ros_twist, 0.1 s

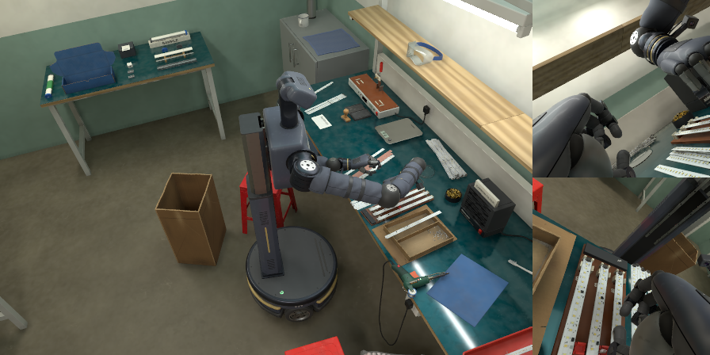R 482 -119 800, 1 1 -100, -100 3 -1, 5, tips 17 33 107, 18 61 108, 7 44 74, -10 40 66, -21 39 60. L 476 48 840, 82 -23 -53, -51 14 -85, 8, tips 17 -31 107, 18 -63 108, 7 -44 74, -10 -40 66, -21 -39 59. Base. Camera -104 -1379 2293, 1 72 -70, 99 -11 -10

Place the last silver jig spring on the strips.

right_twist: {linear: {x: -0.094, y: -0.024, z: 0.019}, angular: {x: 0.07, y: -0.03, z: -1.13}}
right_gripper: {position: 0.005}
right_thumb: {thumb_x: 0.000, thumb_y: 0.000, thumb_z: 0.000}
right_index: {index_x: 0.000, index_y: 0.000, index_z: 0.000}
right_middle: {middle_x: 0.000, middle_y: 0.000, middle_z: 0.000}
right_ring: {ring_x: 0.000, ring_y: 0.000, ring_z: 0.000}
right_little: {little_x: 0.000, little_y: 0.000, little_z: 0.000}
left_twist: {linear: {x: 0.000, y: 0.000, z: 0.000}, angular: {x: 0.00, y: 0.00, z: 0.00}}
left_gripper: {position: 0.008}
left_thumb: {thumb_x: 0.000, thumb_y: 0.000, thumb_z: 0.000}
left_index: {index_x: 0.000, index_y: 0.000, index_z: 0.000}
left_middle: {middle_x: 0.000, middle_y: 0.000, middle_z: 0.000}
left_ring: {ring_x: 0.000, ring_y: 0.000, ring_z: 0.000}
left_little: {little_x: 0.000, little_y: 0.000, little_z: 0.000}
cmd_vel: {linear: {x: 0.000, y: 0.000}, angular: {z: 0.00}}
